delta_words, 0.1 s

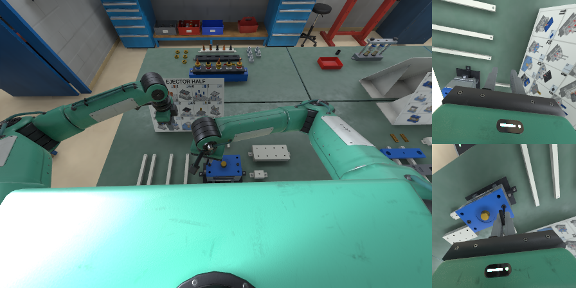R -28 544 227, 0 100 4, -97 -1 23, 5. L -201 533 394, 0 100 1, -1 -1 100, 30. Base. Head -2 61. Camera 746, 0 88 48, 100 0 0

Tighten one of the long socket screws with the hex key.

R left 1 down 1 away 1 cw 14 close 5 L right 0 B500500500
